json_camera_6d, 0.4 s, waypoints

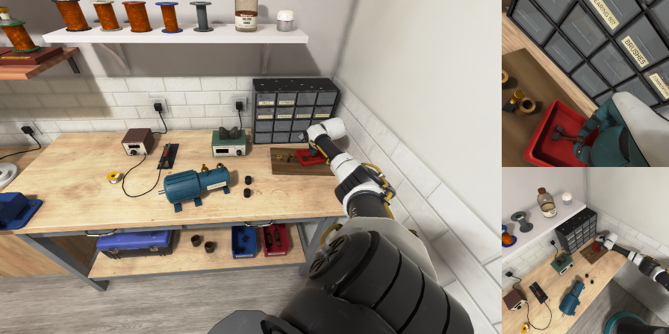R 278 -72 944, 11 68 73, -13 -71 69, 0, tips 15 35 124, 16 56 126, 7 45 64, -10 43 57, -22 42 52. Base. Head -46 42. Camera 1465, 2 -73 -68
{"arm": {"position": [0.278, -0.072, 0.944], "rotation": [-0.985, 0.174, -0.011, -0.134, -0.713, 0.688], "gripper": 0.000, "thumb": [0.015, 0.035, 0.124], "index": [0.016, 0.056, 0.126], "middle": [0.007, 0.045, 0.064], "ring": [-0.010, 0.043, 0.057], "little": [-0.022, 0.042, 0.052]}, "base": [0.000, 0.000, 0.000], "head": [-0.799, 0.728]}

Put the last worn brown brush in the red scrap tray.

{"arm": {"position": [0.288, -0.065, 0.954], "rotation": [-0.985, 0.172, -0.008, -0.130, -0.715, 0.687], "gripper": 0.000, "thumb": [0.017, 0.042, 0.122], "index": [0.017, 0.047, 0.123], "middle": [0.007, 0.045, 0.064], "ring": [-0.010, 0.042, 0.058], "little": [-0.021, 0.041, 0.052]}, "base": [0.000, 0.000, 0.000], "head": [-0.790, 0.728]}
